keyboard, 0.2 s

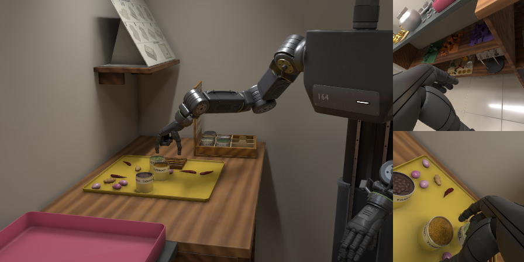R -97 418 1395, 0 100 1, -97 0 24, 45, tips 12 0 104, 13 79 105, 5 36 62, -8 34 55, -18 33 50. L 383 518 897, 0 100 -1, 86 0 51, 81, tips 13 10 103, 18 -89 104, 3 -90 105, -11 -90 102, -24 -88 86. Base. Camera 521, 0 24 97, 100 0 0

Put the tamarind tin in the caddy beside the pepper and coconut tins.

R> a25 s41 q4
